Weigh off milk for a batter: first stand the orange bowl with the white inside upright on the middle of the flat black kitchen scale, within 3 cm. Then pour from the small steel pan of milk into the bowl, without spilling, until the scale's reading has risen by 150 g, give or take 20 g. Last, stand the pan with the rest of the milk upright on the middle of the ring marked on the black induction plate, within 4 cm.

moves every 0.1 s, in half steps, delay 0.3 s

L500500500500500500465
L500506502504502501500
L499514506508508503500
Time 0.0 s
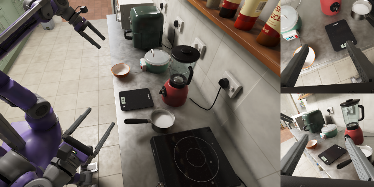C548 R471609320539507592585536462080e354590308 L451610438568573494490501400080e354588358

L496528513515516507500
L496544524525524510500
L494560532534532514500
L491572539542538518500
L490578543545542520500
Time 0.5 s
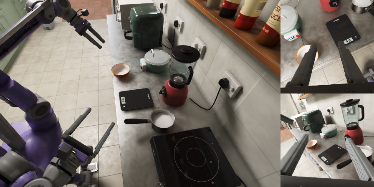C548 R471609320539507592585536462080e354590308 L450615440565576495481510402045e355588359

L490580545547544521500
L490580545547544521500
L490578545547544521500
L492576545547544521500
L492578545547544521500
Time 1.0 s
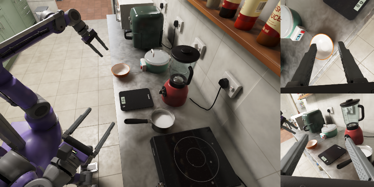C548 R471609320539507592585536462080e354590308 L448638453550586508439541432045e356587364

L492578547547544521500
L492576545547544521500
L494574546547544521500
L494574546547544521500
L495568542542540518500
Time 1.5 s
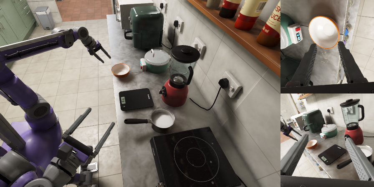C548 R471609320539507592585536462080e354590308 L446659465541587529412546485045e357587367

L496556534536534515500
L497542526527524511500
L499526516517516507500
L499514508509508506500
L498506502504502503500
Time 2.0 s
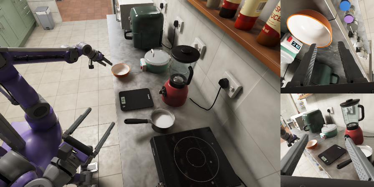C548 R471609320539507592585536462080e354590308 L445676476541579545410529531045e362586373

L500500500
hold
hold
L501506504
L506514509
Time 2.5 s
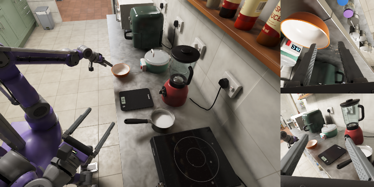C548 R471609320539507592585536462080e354590308 L445678477541578547410526536045e362586373

L513528517
L520542526
L523550531
L523550532498498500481
L518542526
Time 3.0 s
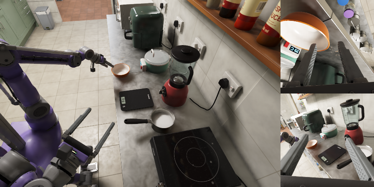C548 R471609320539507592585536462080e354590308 L447684480541578547410526536045e367587380

L513530517
L506516509
hold
L500500500
L500500500500500500474
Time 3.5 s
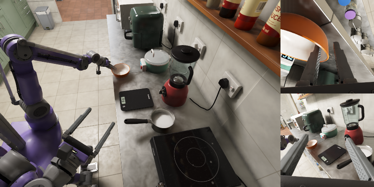C548 R471609320539507592585536462080e354590308 L452694486541578547410526535026e376589390

hold
hold
hold
L500500500
hold
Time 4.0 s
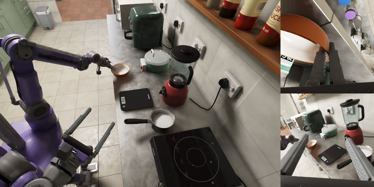C548 R471609320539507592585536462080e354590308 L452694486541578547410526535006e376589390

hold
R501504504497496495500 L500488500
R503512509492492490500 L500474500
R505522515483488483500 L503452494
R508530522474482475500 L509436485500502500500
R512540526465476469500 L524446466500508500500
R513546531460470462500 L538468446500514498500
